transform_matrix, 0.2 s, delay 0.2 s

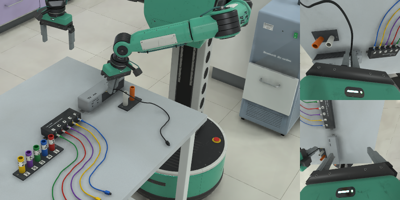R 630 -290 261, 0 0 -100, 0 -100 0, 110. L 615 -64 108, 5 -20 -98, 92 -37 13, 6. Camera 2026 715 1196, -75 -33 -57, -43 90 5
right matrix: 1.000 0.000 -0.002 0.630 0.000 -1.000 0.001 -0.290 -0.002 -0.001 -1.000 0.261; gripper: 0.110
left matrix: 0.391 0.919 0.055 0.615 0.905 -0.373 -0.202 -0.064 -0.166 0.128 -0.978 0.108; gripper: 0.006

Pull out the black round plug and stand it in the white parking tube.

right matrix: 1.000 -0.001 -0.001 0.630 -0.001 -1.000 0.000 -0.290 -0.001 0.000 -1.000 0.260
left matrix: 0.496 0.831 0.251 0.572 0.815 -0.546 0.193 -0.047 0.298 0.109 -0.948 0.129; gripper: 0.000
